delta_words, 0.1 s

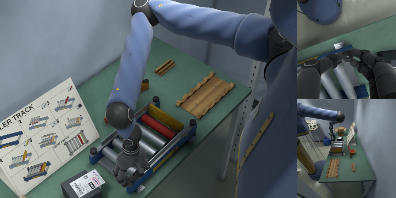R -53 1367 905, 0 100 1, -90 0 -43, 18, tips 0 -21 176, 15 20 178, -15 20 178. Base. Camera 1460, 0 72 70, 100 -1 0

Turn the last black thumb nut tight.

R right 1 near 1 cw 18 tipleft 1 close 15t500505498i500495499m500495498 B500500500
